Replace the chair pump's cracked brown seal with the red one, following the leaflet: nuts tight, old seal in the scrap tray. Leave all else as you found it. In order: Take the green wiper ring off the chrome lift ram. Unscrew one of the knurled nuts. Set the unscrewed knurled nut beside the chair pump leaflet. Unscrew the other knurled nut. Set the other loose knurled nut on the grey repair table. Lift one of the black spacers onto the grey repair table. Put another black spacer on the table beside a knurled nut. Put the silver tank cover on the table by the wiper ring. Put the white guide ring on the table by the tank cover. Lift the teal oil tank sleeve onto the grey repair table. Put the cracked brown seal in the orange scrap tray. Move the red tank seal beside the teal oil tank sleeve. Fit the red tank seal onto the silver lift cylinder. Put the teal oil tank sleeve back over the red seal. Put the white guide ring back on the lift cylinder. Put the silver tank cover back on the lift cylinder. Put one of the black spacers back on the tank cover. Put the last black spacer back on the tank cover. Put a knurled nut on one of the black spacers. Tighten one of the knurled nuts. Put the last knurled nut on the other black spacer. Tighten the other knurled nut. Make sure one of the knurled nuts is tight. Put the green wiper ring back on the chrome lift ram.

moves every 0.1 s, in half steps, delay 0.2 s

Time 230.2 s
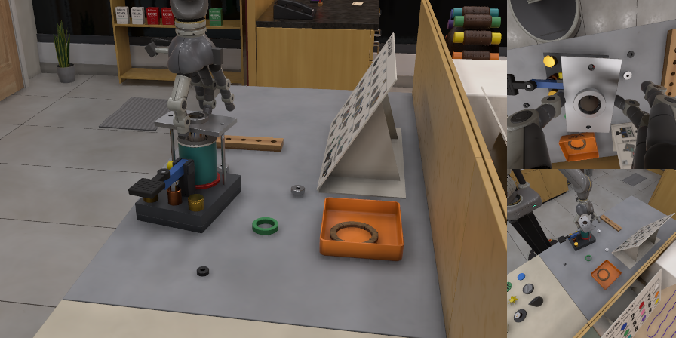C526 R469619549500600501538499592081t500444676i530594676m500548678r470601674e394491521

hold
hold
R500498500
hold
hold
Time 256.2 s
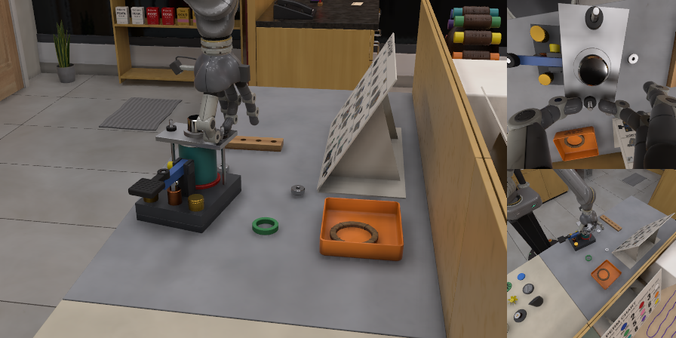C526 R483625543502600505538495593028t500472658i530602673m500523660r470603672e404498521

Ri500511491r500512490
Ri500507494r500509493
R500496500i500503497r500504497
R500488500i500505496r500505496
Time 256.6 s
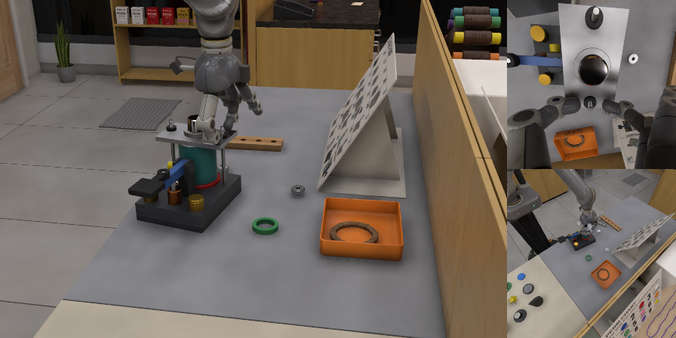C526 R483625543502600505538495593034t500470657i530621660m500528660r470621661e404498521

R499476499
R499466499i500503497r500501499
R500464500
R500478500
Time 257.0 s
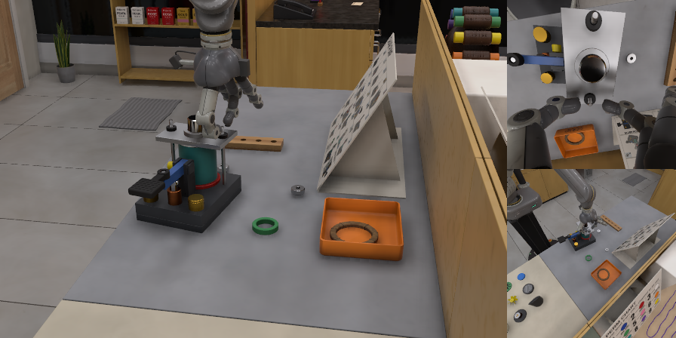C526 R483622543502600505538495592034t500470658i530624657m500528660r470625657e403497520

R500494500
hold
hold
Rt500500501
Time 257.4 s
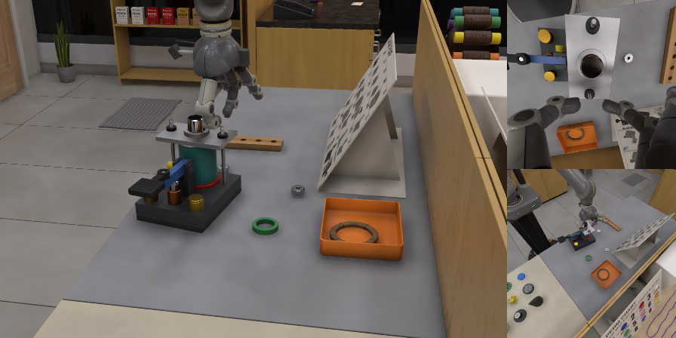C526 R483617543502600505538495593034t500470658i530625657m500528660r470625657e401495520

Rt500493508m500507507
Rt500476518m500527518
Rt500456519m500548518
Rt500447510m500551509
Rt500464502
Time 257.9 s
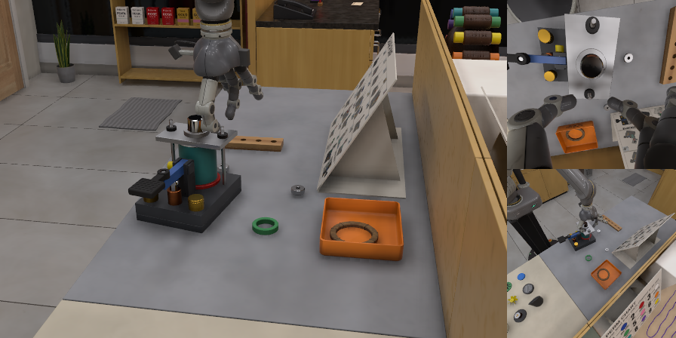C526 R483618543502600505538495593067t500456671i530625657m500546674r470625657e401495520

Rt500478497m500516498
hold
hold
R498482515500506500500t500502500m500496500
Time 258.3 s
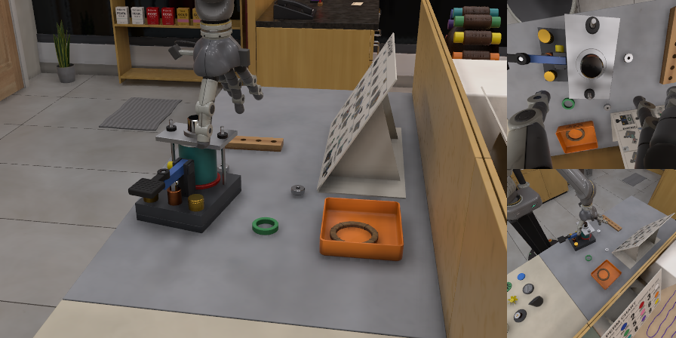C526 R483618543502600505538495593152t500410677i530625657m500590678r470625657e401495520

R498464534499514501500t500511500m500488500
R494454556499520501500
R493456573499524501500t500509499m500490499
R493468585499526501500t500508499m500490499
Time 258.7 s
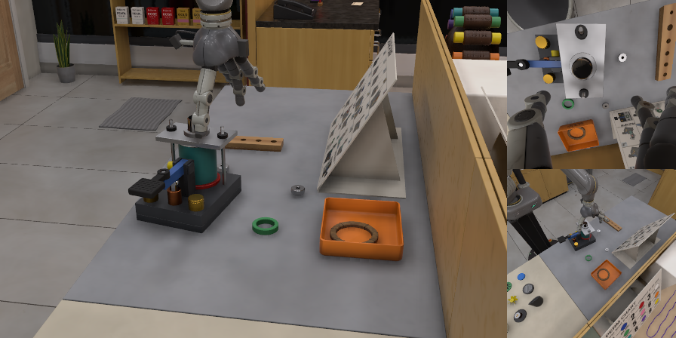C526 R483612548502600504544495589143t500416677i530625657m500581679r470625657e399495521

R493486590499524501500t500507499m500489499
R494506589499524501500t500507500m500488500
R494526583499526501500t500507499m500487500
R495552566499524501500t500507500m500487501
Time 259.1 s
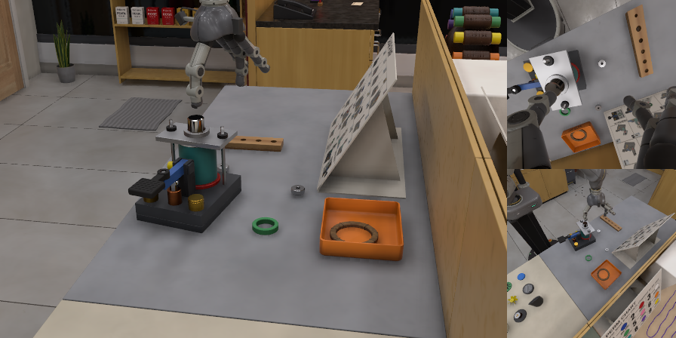C526 R481607565502600503559496581122t500424676i530625657m500570678r470625657e397496529

R496574544500524500500t500508500m500488500e515542546
R497586521500522500500t500508500m500488500e515542538
R498590507500516500500t500509500m500488500e520540525
R500590500501508499500t500510500m500488500e525538518
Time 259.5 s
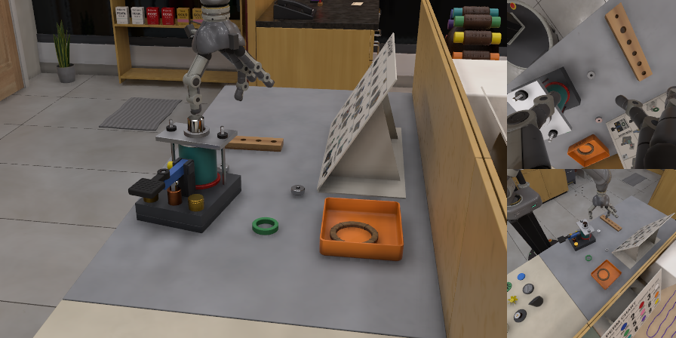C526 R480620580501600501576499566097t500433676i530625657m500553678r470625657e399505541

R500586497t500510500m500488500e523536514
R500576497501500499500t500510500m500490500e521532511
R499562499t500509500m500495500e518528508
R500546500t500511500m500497500e514522506
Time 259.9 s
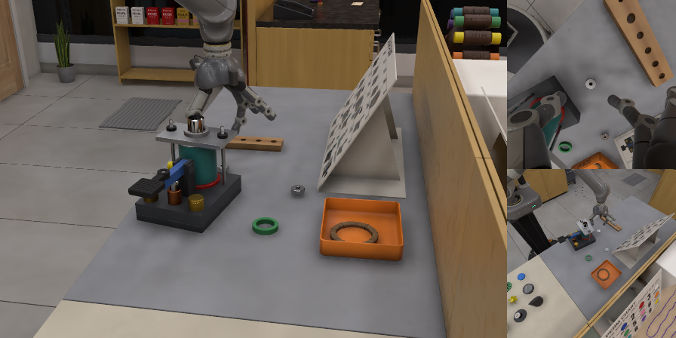C526 R480640581501600500579499561071t500444676i530625657m500538678r470625657e404514546

R499532499t500511500m500498500e508516506
R499516499t500512500
Rt500501500m500497500
Rt500503499i500497502m500493498r500498502
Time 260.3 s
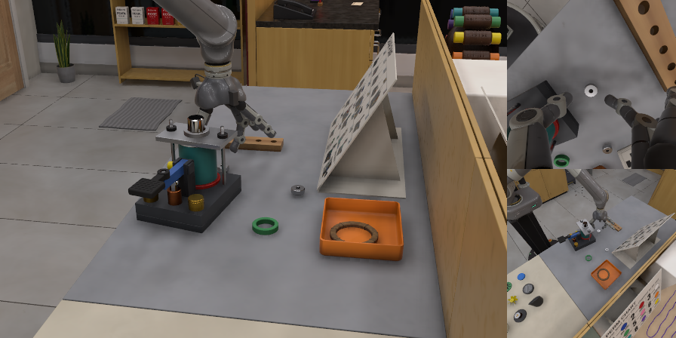C526 R480649580501600501579499561055t500455676i530625657m500534678r470625657e408520548

Ri500501500m500499500r500500499
R500500500t500506499i500499501m500496499r500499501
Rt500503500i500502499m500504501r500501499
Rt500501500m500503500
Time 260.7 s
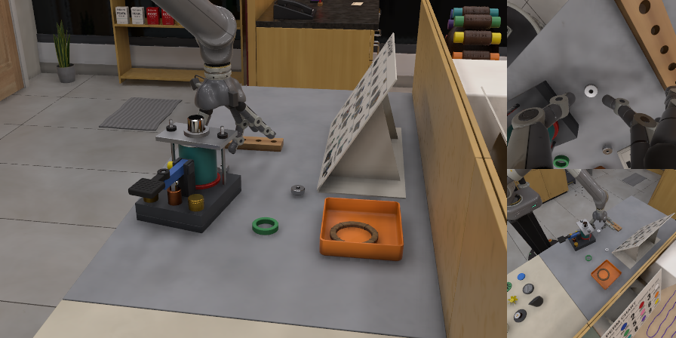C526 R480649581501600501579498561047t500459676i530624658m500530677r470623659e408520548

Rt500503501m500504501
R500502500
R500514500t500502500
R500528500t500501500
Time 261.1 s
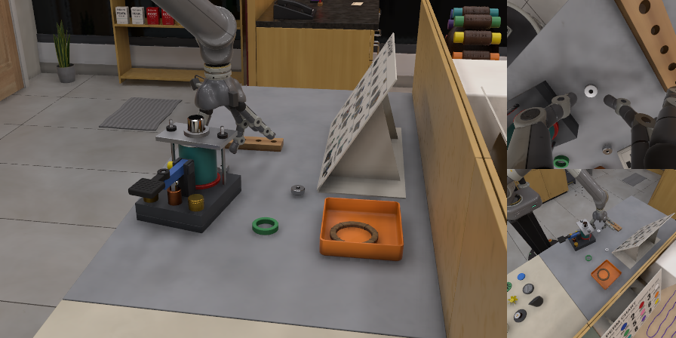C526 R480649581501600501579498561047t500463676i530625657m500533678r470623659e408520548

R500534500
R500530500
R500522500
R500516500
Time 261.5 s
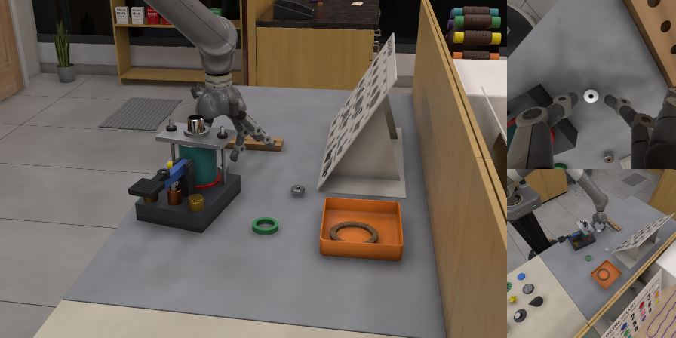C526 R480655581501600501579499561046t500464676i530625657m500533678r470623659e409523548

R501508499
hold
hold
hold
Rt500505500m500494500
